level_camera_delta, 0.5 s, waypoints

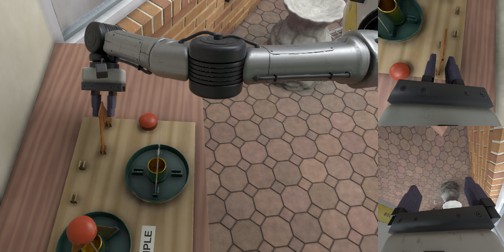R 131 459 887, -3 100 -2, -73 -1 68, 94. L -184 633 490, -2 67 -74, -100 0 3, 23. Base. Camera 1496, 3 81 58, 100 -4 0

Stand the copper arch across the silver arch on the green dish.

L500500500501499500478 B500500500
